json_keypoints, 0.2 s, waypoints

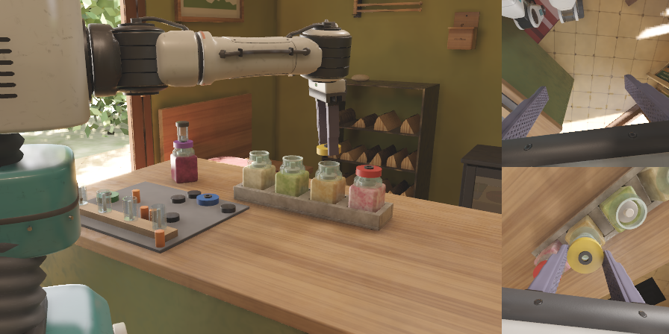R 319 -713 169, -1 -8 -100, 99 -17 0, 57. L 316 197 289, 0 0 -100, 0 100 0, 128. Base. Camera -701 -144 439, 91 -33 -27, -34 -94 0
{"right": {"points": [320.4, -703.3, 289.0, 281.0, -706.5, 169.3, 356.7, -719.3, 169.4]}, "left": {"points": [316.0, 197.3, 409.2, 315.9, 271.3, 289.2, 316.2, 123.3, 289.2]}, "base": [0.0, 0.0, 0.000]}

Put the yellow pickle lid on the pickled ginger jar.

{"right": {"points": [322.7, -687.9, 269.5, 285.5, -702.0, 151.0, 354.6, -713.7, 151.4]}, "left": {"points": [316.1, 197.4, 409.2, 316.1, 271.4, 289.2, 316.3, 123.4, 289.2]}}
